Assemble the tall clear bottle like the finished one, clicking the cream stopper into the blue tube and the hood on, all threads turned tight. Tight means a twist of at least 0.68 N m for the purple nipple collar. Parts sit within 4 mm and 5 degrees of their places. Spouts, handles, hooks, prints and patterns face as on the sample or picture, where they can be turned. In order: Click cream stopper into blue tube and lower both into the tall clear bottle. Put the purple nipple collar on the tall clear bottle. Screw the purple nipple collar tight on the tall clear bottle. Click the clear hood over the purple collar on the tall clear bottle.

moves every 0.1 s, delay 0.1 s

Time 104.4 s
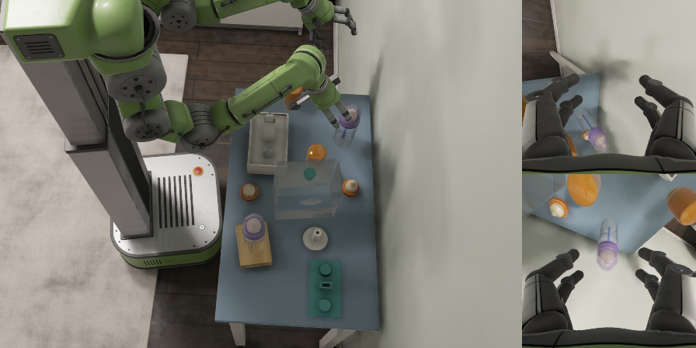C565 R547795436539591514457505590084t519450647i518550647m482550647r482450646e449771403 L556799502563577499577437505085t519551646i518450647m482450647r482550647e433766495

R498501500
hold
hold
hold
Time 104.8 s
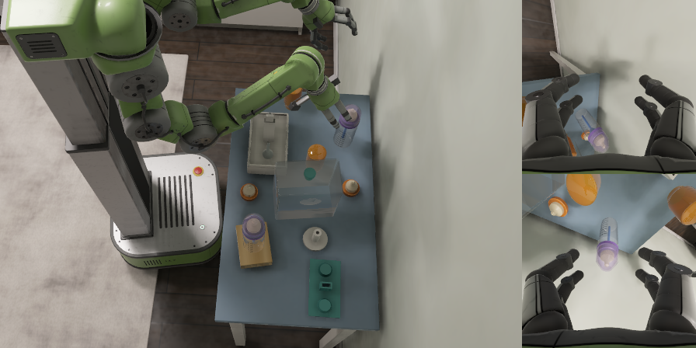C565 R548796436540590514457505590084t519450647i518550647m482550647r482450646e448772403 L556799503563577499577437505085t519551646i518450647m482450647r482550647e433766495

hold
hold
hold
hold
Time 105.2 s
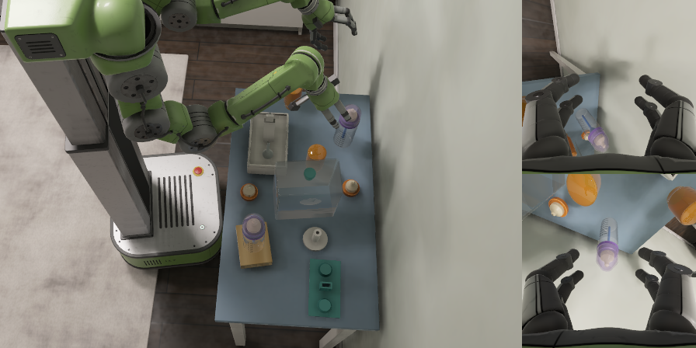C565 R547796436540591514457505590084t519450647i518550647m482550647r482450646e448772403 L556799502563577499577437505085t519551646i518450647m482450647r482550647e433766495

R498501499
hold
hold
hold
hold
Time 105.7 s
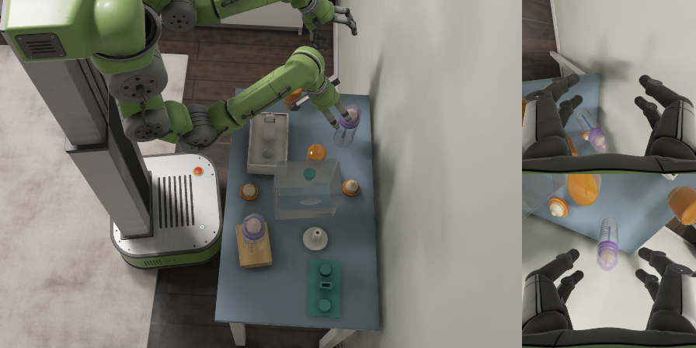C565 R548796436540590514457505590084t519450647i518550647m482550647r482450646e448772403 L556799502563577499577437505085t519551646i518450647m482450647r482550647e433766495

hold
hold
hold
hold
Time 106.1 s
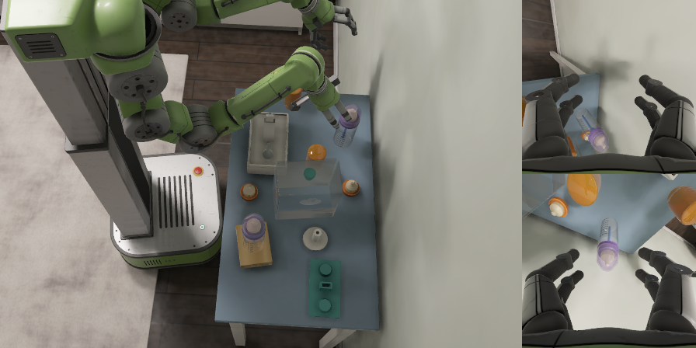C565 R548796436540591514457505590084t519450647i518550647m482550647r482450646e449772403 L556799503563577499577437505085t519551646i518450647m482450647r482550647e433766495

hold
hold
hold
hold
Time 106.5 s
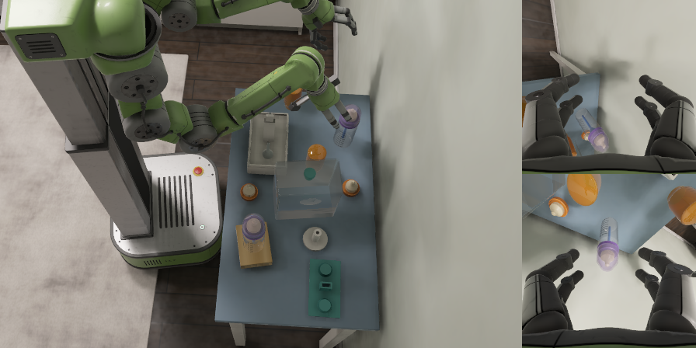C565 R548796436540591514457505590084t519450647i518550647m482550647r482450646e448772403 L556799502563577499577437505085t519551646i518450647m482450647r482550647e433766495

done
